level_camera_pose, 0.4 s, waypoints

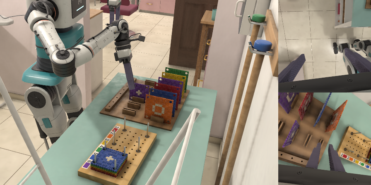R 3 626 1204, 25 94 -25, -6 -25 -97, 24. L -118 554 1850, 0 100 0, -17 0 -99, 128. Base. Camera 775, 3 48 88, 100 -6 0
R501657551525594475494475403024 L471638712500600500483500401128 B500500500

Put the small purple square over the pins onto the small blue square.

R510661578508600497467499406024
